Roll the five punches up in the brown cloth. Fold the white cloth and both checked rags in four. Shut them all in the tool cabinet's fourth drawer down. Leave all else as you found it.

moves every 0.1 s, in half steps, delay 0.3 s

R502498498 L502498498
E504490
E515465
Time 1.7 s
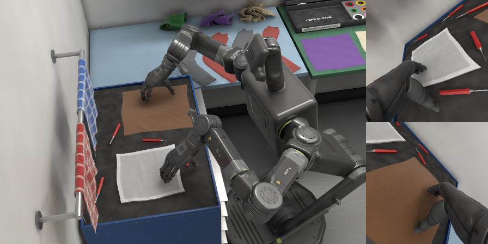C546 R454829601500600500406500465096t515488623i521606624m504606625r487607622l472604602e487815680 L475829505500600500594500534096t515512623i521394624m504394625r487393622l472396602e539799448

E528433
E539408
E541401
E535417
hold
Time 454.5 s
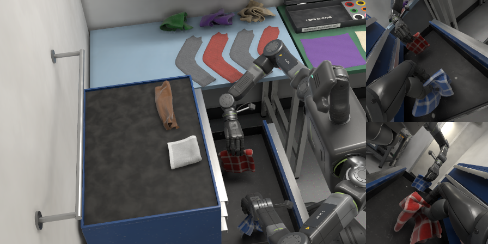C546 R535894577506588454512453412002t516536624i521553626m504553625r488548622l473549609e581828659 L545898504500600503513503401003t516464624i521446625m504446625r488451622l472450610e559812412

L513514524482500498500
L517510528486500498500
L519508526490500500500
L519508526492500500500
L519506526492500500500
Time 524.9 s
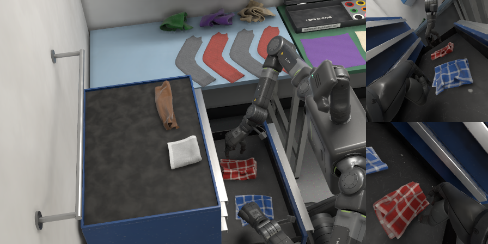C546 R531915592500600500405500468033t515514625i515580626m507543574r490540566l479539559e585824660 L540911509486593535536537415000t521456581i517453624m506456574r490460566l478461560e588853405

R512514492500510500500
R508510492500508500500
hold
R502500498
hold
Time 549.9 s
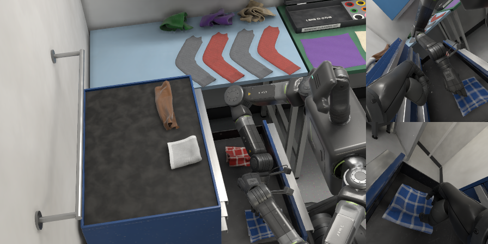C546 R554915516500600497492497400026t515518624i515576625m507544575r490541566l479539560e536847615 L540862503497598521512522403000t521456581i517452625m506456574r490460566l478461560e575818400

R464476597496520502500 L502456496
R468476597496518500500 L502454498504500502500
R468476597496516500500 L502456498
R472476597496516500500 L502456496e504480498
R472476599498516502500 L500454496502500500500
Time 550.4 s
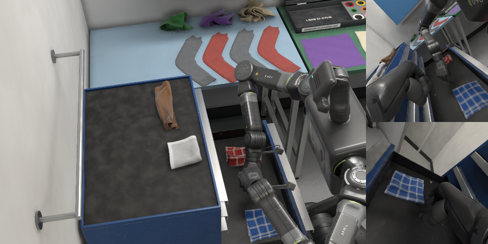C546 R544909539498600493476492403027t515518624i515576625m507544575r490541566l479539560e550835640 L540851502497597524512524404000t521456581i517452625m506456574r490460566l478461560e577815399

R474476601498516502500 L500454496504500500500
R476476599498514502500 L500454498
R476476599498514500500 L498456496504500500500
R476476599498514500500 L496454498
R476476601498514500500 L496456496504500500500
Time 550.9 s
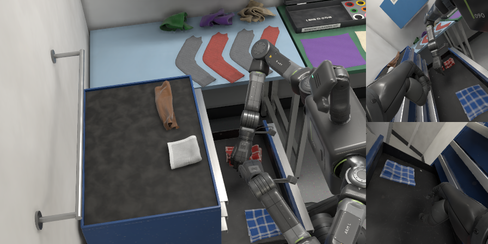C546 R537903563495599490464489408027t515518624i515576625m507544575r490541566l479539560e569821655 L539841502496596526512527404000t521456581i517452625m506456574r490460566l478461560e578811398

R478474599498512502500 L494456498504500502500
R480466594498510502500 L494458496504500502500
R480456590498508500500 L490456496504500500500e496480504
R482438580498506500500 L486458496504500500500e494482504
R487422566498502502500 L482460496504500500500
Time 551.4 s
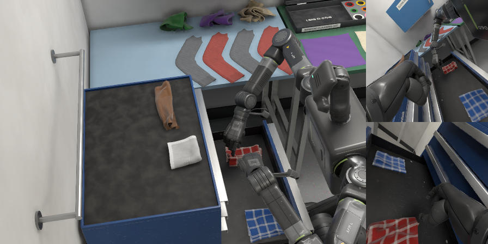C546 R531898587493599488453487413027t515518624i515576625m507544575r490541566l479539560e592816662 L538830501496596529512530405000t521456581i517452625m506456574r490460566l478461560e578809398

R493410548498498502500 L478464495504500500500
R495402538498494500500 L474466493504500502500
R497400532498492500500 L468474493504500502500
R497398530498492500500 L464480493504500500500
R495398524498494502500 L460484493504500500500
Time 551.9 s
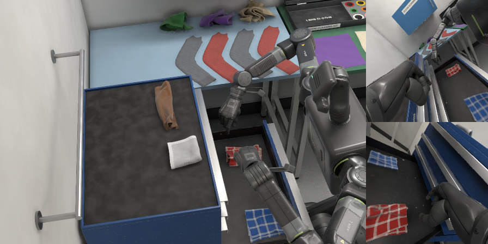C546 R527882605491599486450484415027t515518624i515576625m507544575r490541566l479539560e609817663 L534820501496595532512533406000t521456581i517452625m506456574r490460566l478461560e576806400

R492398514496494502500 L460488493
R492396504496494502500e484508502 L458492493
R490396494496492500500 L460496493502500500500
R490394486496492502500 L458498493
R488396480494494502500 L458498491
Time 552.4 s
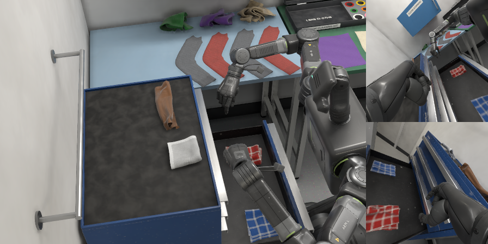C546 R526858612491598484455481413027t515518624i515576625m507544575r490541566l479539560e612817662 L525816500495594535512535407000t521456581i517452625m506456574r490460566l478461560e572806402

R487396476494494502500 L458496491502500502500e484496512
R485398474494494502500 L460494491e484498512
R475406465494492502500 L460494493504498502500e482500514
R463418451492490504500 L460496493e482504514
R449440437492488504500 L458496493502500500500
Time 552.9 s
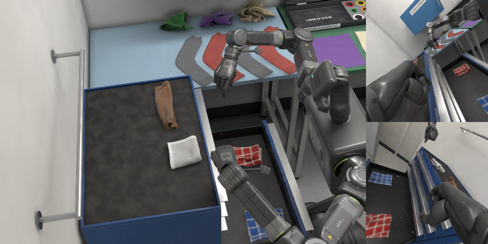C546 R523833609490597479460477411027t515518624i515576625m507544575r490541566l479539560e604816663 L515815498496593536512537408000t521456581i517452625m506456574r490460566l478461560e567807406

R440462427492488502500 L458498491502500500500
R434476423492490502500 L458496493
R434484421492490502500 L460496491
R434486421492490504500 L462494493502500502500
R436486423492490504500 L462494493
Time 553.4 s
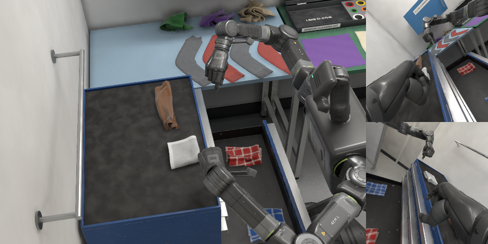C546 R514816599490596473467472410027t515518624i515576625m507544575r490541566l479539560e585810661 L505814497495592538512538408000t521456581i517452625m506456574r490460566l478461560e562807410

R440488431492490504500e429476466 L466496493
R451490439494492502500e437480463 L470496495502500500500
R463490455496494502500 L478496495
R475492467496496502500 L486496496
R486494482 L494496496
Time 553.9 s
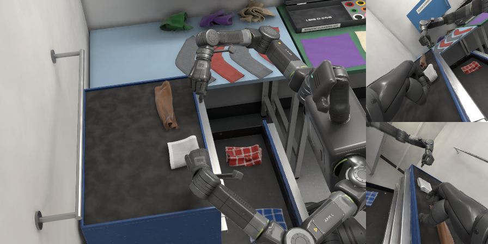C546 R498813580491594466476465409027t515518624i515576625m507544575r490541566l479539560e565805653 L495814496495592539512540409000t521456581i517452625m506456574r490460566l478461560e557807415

R496496492
hold
hold
hold
hold
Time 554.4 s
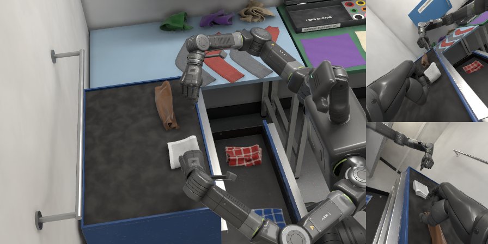C546 R490812571492593463480462410027t515518624i515576625m507544575r490541566l479539560e558803648 L490814495495591540512540409000t521456581i517452625m506456574r490460566l478461560e555807417

hold
hold
L504498498
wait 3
E499491
E496468
E492438
E490416
E490413
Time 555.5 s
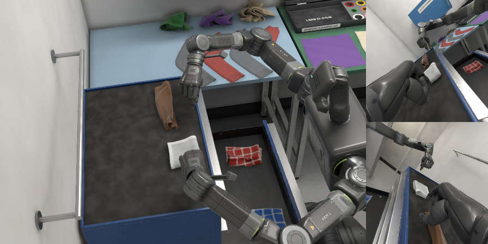C546 R490812571492593463480462410027t515518624i515576625m507544575r490541566l479539560e558803649 L490814495495591540512540409000t521456581i517452625m506456574r490460566l478461560e555807417

E492435
hold
hold
hold
hold
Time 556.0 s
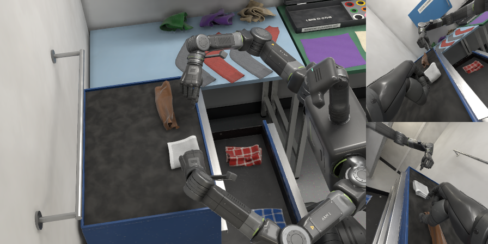C546 R490812571492593463480462410027t515518624i515576625m507544575r490541566l479539560e558803649 L490814495495591540512540409000t521456581i517452625m506456574r490460566l478461560e555807417

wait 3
Lt499500504i499495502m500500502
Lt498504522i499479504m499498515r500501508l500501502
Lt496524540i500460503m498484537r499495532l501502519
Lt495548536i502454499m498453545r498464552l498484542
Lt496550519i504463496m499443532r496436543l494449542
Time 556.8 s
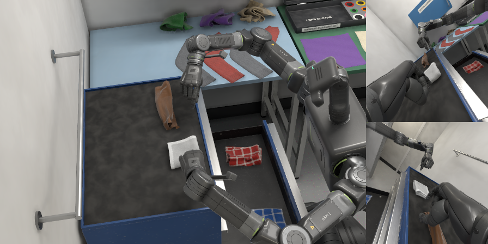C546 R490812571492593463480462410027t515518624i515576625m507544575r490541566l479539560e558803649 L490814495495591540512540409000t521456582i517450625m506456575r490460566l478461560e555807417

Lt498531503i504479495m500462511r497442520l494438521
Lt499514498i503490497m500480500r501472502l497453499
Lm500491500r501489498l500481494
Ll500493496
Lm500498500
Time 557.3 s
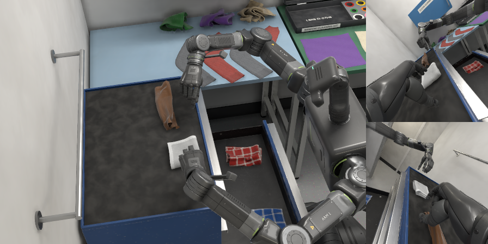C546 R490812571492593463480462410027t515518624i515576625m507544575r490541566l479539560e558803649 L490814495495591540512540409092t515507624i520398626m504402626r486404623l473417609e555807417

hold
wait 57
L500498502t500493501i500501500m500503500r500503500l500504502
L498500506502498502500t500487501i500507500m500509500r500509500l500508504
L497502512502496502500t500485501i500509500m500512500r500512500l500511504e498498502
L497506514502496502500t500487500i500507499m500512500r500512500l500511503e498500502
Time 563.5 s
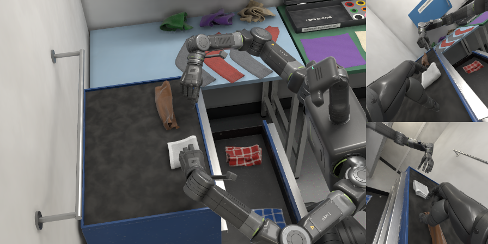C546 R490812571492593463480462410027t515518624i515576625m507544575r490541566l479539560e558803649 L490814495495591540512540409096t515511623i521398625m504394625r487393621l473399604e555807417

L495504516504496502500t500488500i500509499m500512500r500512500l500510501e496500504
L495506518504496500500t500487500i500510500m500512500r500512500
L493506519504496500500t500493500i500511500m500512500r500512500l500504500
L495506518502496502500t500496500i500506500m500506500r500505500l500504500
L493504517502494502500t500498500i500505500m500505500r500505500
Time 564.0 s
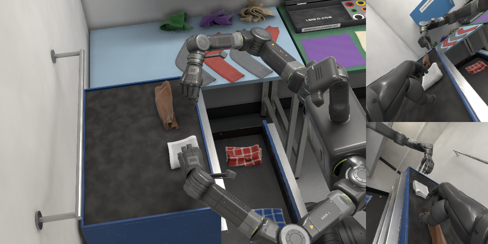C546 R490812571492593463480462410027t515518624i515576625m507544575r490541566l479539560e558803649 L489815498493590542514543411063t515490624i521412625m504412625r487412622l473417609e554807418

L495504516502494502500t500499500i500501500m500501500
L495504516504496500500t500495500i500504500m500502500r500503500
L495506516504496502500t501500500i500501500
L493506517504496502500t500495499i500504499m500503499
L495506516504496502500t500501500i500501500m500502500
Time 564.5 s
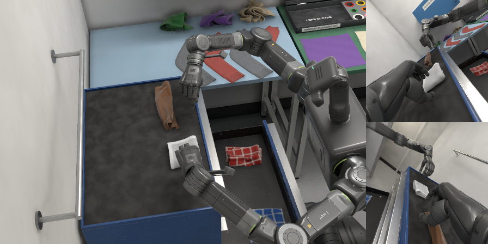C546 R490812571492593463480462410027t515518624i515576625m507544575r490541566l479539560e558803649 L487816503491590543518544412047t515484624i521421626m504421625r487422622l473421609e553808419

L495504518504496500500m500501500
L495504516502494500500
L493504517502494502500
L493504517502496502500
L495504518504496502500
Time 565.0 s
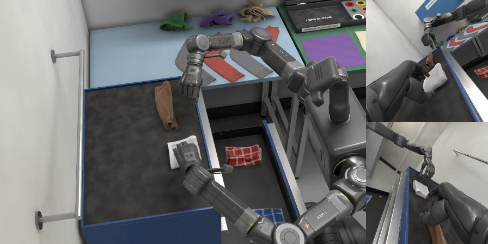C546 R490812571492593463480462410027t515518624i515576625m507544575r490541566l479539560e558803649 L485818507489588546520547414043t515482624i521424625m504424625r487423622l473421609e552810420

L495504516
L497506514504496502500
L497504512
L499502508502496500500
L498500506
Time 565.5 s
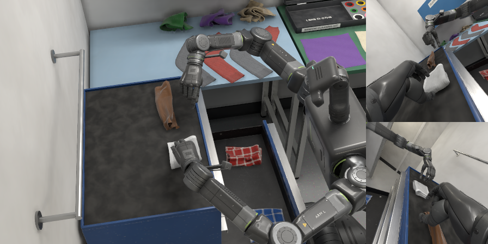C546 R490812571492593463480462410027t515518624i515576625m507544575r490541566l479539560e558803649 L483820512487587547523549416043t515482624i521424626m504424625r487423622l473421609e551811422

hold
hold
hold
hold
L502500498
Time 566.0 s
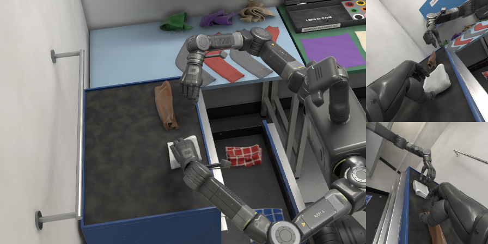C546 R490812571492593463480462410027t515518624i515576625m507544575r490541566l479539560e558803649 L482821514486587548525550417043t515482624i521424626m504424625r487423622l473421609e550812423

L502502500
L502504500
L502508500
L502510500e500500500
L502510500
L502508500
L500508500
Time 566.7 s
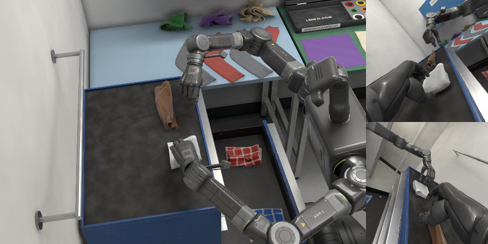C546 R490812571492593463480462410027t515518624i515576625m507544575r490541566l479539560e558803649 L482822515486587548525550417043t515482624i521424626m504424625r487423622l473421609e550813423

L500510500
L500510500
L502510500
L502508500
L502508500
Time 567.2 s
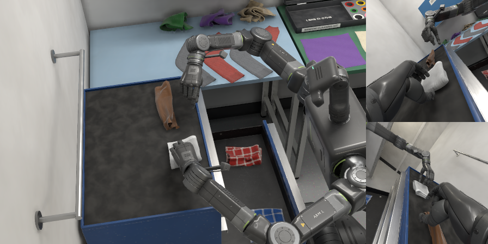C546 R490812571492593463480462410027t515518624i515576625m507544575r490541566l479539560e558803649 L481825515486587548525550417043t515482624i521424626m504424625r487423622l473421609e550813423

L502508500
L502508502
L502498498
hold
L502496500t500502500
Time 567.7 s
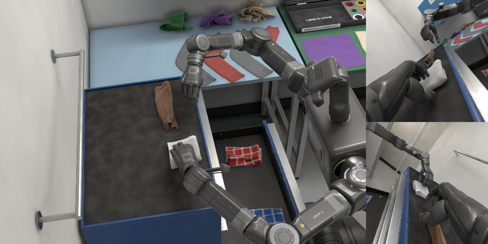C546 R490812571492593463480462410027t515518624i515576625m507544575r490541566l479539560e558803649 L481827515485586548525550417043t515482624i521424626m504424625r487423622l473421609e550815423

Lt500502500
hold
hold
L504498498496500500500t500496500i500505500m500504500r500505500l500504500
L504498498492500499500t500495500m500505500
L504500500488500497500i500505500m500505500r500505500l500505500
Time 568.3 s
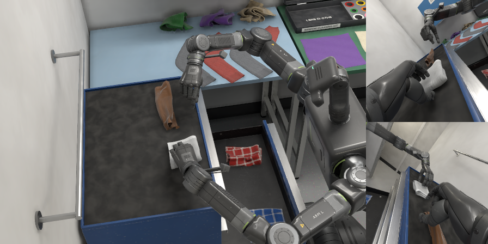C546 R490812571492593463480462410027t515518624i515576625m507544575r490541566l479539560e558803649 L481827515486587548525550417044t515483624i521424626m504424625r487423622l473421609e550815424

L502500502486500495500t500501500i500501500m500499500r500503500
L502500502482500495500t500496500i500503500m500501500
L502498500482500495500t500499500i500501500m500502500
L504500500482500495500t500497500i500502500m500501500
L502500500482500495500t500499500i500499500m500501500
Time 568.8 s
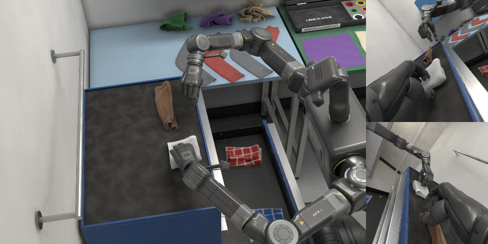C546 R490812571492593463480462410027t515518624i515576625m507544575r490541566l479539560e558803649 L482828515487590542526543414035t515479624i521429626m504429625r487429622l473427609e549812425

L504500500484500495500
L502500500486500495500
L502500500490500497500
L504500500492500499500
hold
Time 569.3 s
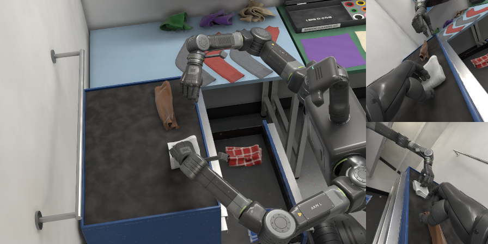C546 R490812571492593463480462410027t515518624i515576625m507544575r490541566l479539560e558803649 L482828515491596527527529408031t515476624i521430626m504430625r487430622l473427609e547805429

hold
Li500501500
L502498498m500501500
Li501501500
hold
L502500498
L502502498
L502504498
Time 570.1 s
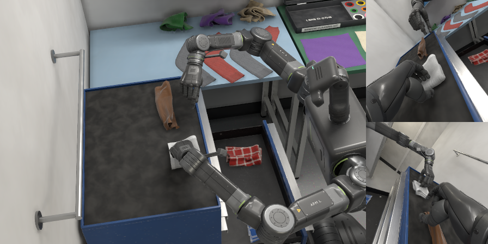C546 R490812571492593463480462410027t515518624i515576625m507544575r490541566l479539560e558803649 L482829515493597522528523407031t515476624i521430626m504430625r487430622l473427609e546803431

L502506500498500498500
L502508500
L502508500i499500499
L502498498500500500500
hold
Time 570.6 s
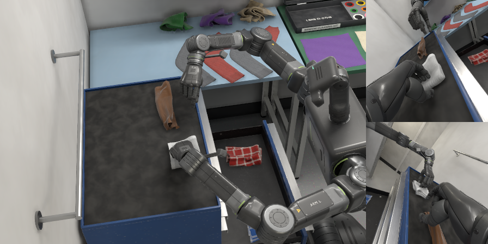C546 R490812571492593463480462410027t515518624i515576625m507544575r490541566l479539560e558803649 L482829515493597521528522407031t515476624i522430626m504430625r487430622l473427609e546803431

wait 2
Li500500501
hold
Lt500495500i500503500m500505500r500505500l500505500
Li500505500
Li500505500m500505500r500505500l500505500
Lt500496500i500505500m500505500r500505500l500505500
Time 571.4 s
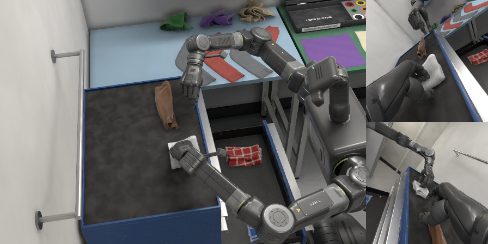C546 R490812571492593463480462410027t515518624i515576625m507544575r490541566l479539560e558803648 L482829515493597521528522407031t515476624i521430625m504430625r487430622l473427609e546803431

Lt500496500i500505500m500505500r500505500l500505500
L502502498t500496500i500506500m500505500r500505500l500505500
L502504498t500496500i500506500m500506500r500505500l500505500
Lt500496500i500507500m500506500r500506500l500505500
Lt500496500i500508499m500506499r500506500l500505500
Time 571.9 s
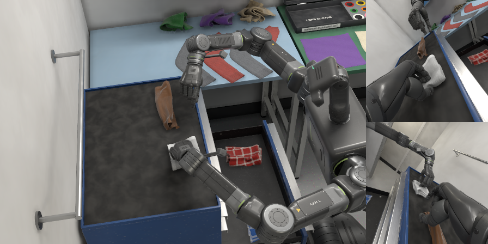C546 R490812571492592463480462410027t515518624i515576625m507544575r490541566l479539560e558803649 L482829516493597522528523407018t515469624i521436626m504437626r487438622l472436609e546803431

Lt500495500i500509499m500507499r500506500l500505500
Lt500494500i500509499r500506500l500506500
Lt500493500i500503499m500506500r500506499l500506500
Lt500492498i500507498m500503499r501506499l501505500
L504504498t501486496i499511497m500506498
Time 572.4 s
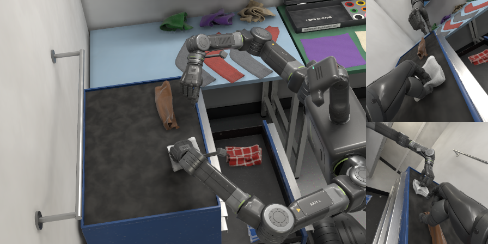C546 R490812571492592463480462410027t515518624i515576625m507544575r490541566l479539560e558803648 L482829516493597522528523407008t515466625i521442627m504443626r487446622l472444609e546803431

Lt501483494i499514496m501507497
Ll500501500
hold
L502504498
hold
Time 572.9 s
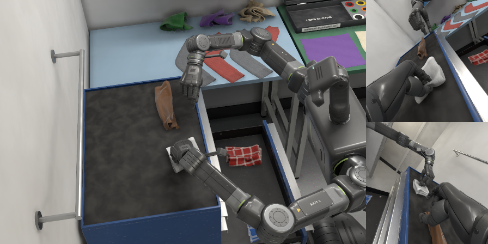C546 R490812571492593463480462410027t515518624i515576625m507544575r490541566l479539560e558803648 L482829516493597522528523407005t515465626i521445627m504445627r488452622l473450609e546803431

L502504500t501483495
Lr500501500
L502504500
L502504500
L502504502
hold
L502502502
hold
L502504502
L502504502
L502502502
hold
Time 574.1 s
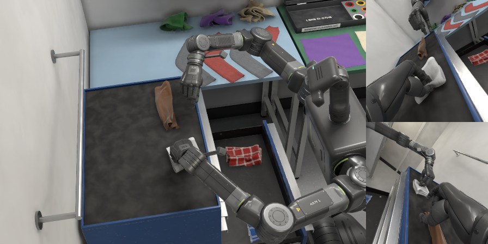C546 R490812571492593463480462410027t515518624i515576625m507544575r490541566l479539560e558803648 L482828516493597521528522407005t515466626i521446627m504446626r488453622l472451610e545803432

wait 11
L502496500502500500500t502479493i499513495m500506497
L502494502504502502500t502478492
L502490502508502501500m500507497
L504486502512502503500t501478492
L504480500512502503500
L504478500512502503500
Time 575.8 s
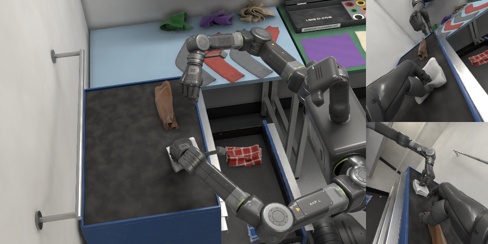C546 R490812571492592463480462410027t515518624i515576625m507544575r490541566l479539560e558803648 L481828517493597523527524407004t516465626i522446627m504446626r488453622l472451610e545803432

L504476500512502503500
L504478502514502503500
L506478502514502505500
L506480502514502503500
L506478502514502503500
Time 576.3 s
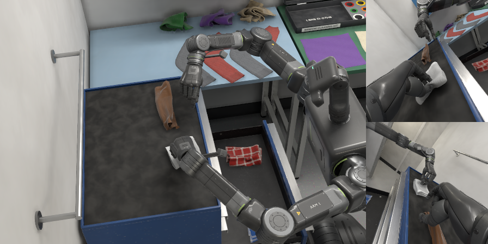C546 R490812571492592463480462410027t515518624i515576625m507544575r490541566l479539560e558803649 L482824518492595531525533409004t516464625i522445627m504446626r488453622l472451610e546806430

L506478504512502503500t501479493
L506480504512502505500
L506480504512502503500
L504482502512502503500
L504484502512502503500
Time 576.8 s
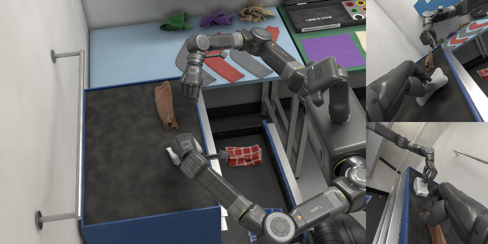C546 R490812571492592463480462410027t515518624i515576625m507544575r490541566l479539560e558803649 L482818519489590543523544413003t516464625i522445627m504446627r488453622l472451610e547809429

L504488500
L504490500506502502500
hold
hold
hold
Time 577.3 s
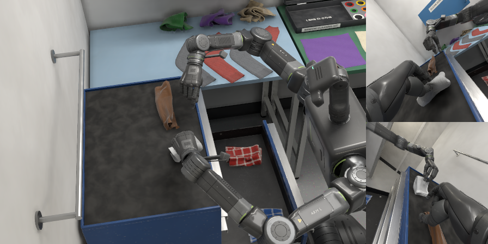C546 R490812571492593463480462410027t515518624i515576625m507544575r490541566l479539560e558803649 L483815520488586550521552417003t516463625i523444627m504446627r488453622l472451610e547812428

hold
L504486500e500488502
L506472502502500500500e498482504
L506452502502502502500e497474508
L510444503502504500500
L519438507502504502500
L531446510502504500500
